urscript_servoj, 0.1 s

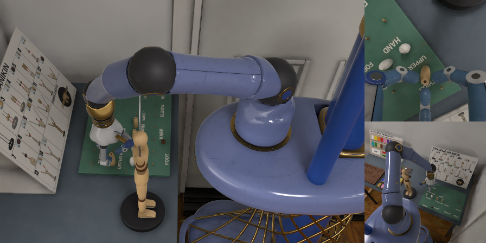R joints -30 61 -44 111 65 44 -77, 466 -34 53, -7 2 -100, 93 37 -6, 24, tips 0 -19 132, 18 10 132, -18 10 133. Torso joints 590. Base. Camera 315 808 1160, -4 -66 -75, -100 1 5
servoj([-0.5248, 1.0658, -0.7726, 1.9307, 1.1356, 0.7665, -1.3414])
rq_move(211)
set_thumb([0.000, -0.019, 0.132])
set_index([0.018, 0.010, 0.132])
set_middle([-0.018, 0.010, 0.133])
set_torso([0.590])
set_base([0.000, 0.000, 0.0000])

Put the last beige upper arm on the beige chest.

servoj([-0.5140, 1.0834, -0.7519, 1.9250, 1.1542, 0.7445, -1.3524])
rq_move(223)
set_thumb([0.000, -0.017, 0.132])
set_index([0.014, 0.008, 0.132])
set_middle([-0.014, 0.008, 0.133])
